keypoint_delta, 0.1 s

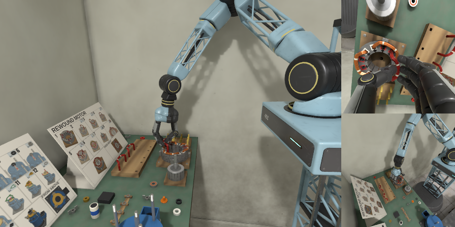R -50 418 904, -15 99 0, -99 -15 -7, 4, tips 0 -15 176, 30 6 178, 0 13 178, -30 8 177. Base. Camera 1292, -1 30 95, 100 4 0

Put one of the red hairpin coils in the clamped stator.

R500506500496500500505501500t500511496i500496498m500490496r500497499 B500500500
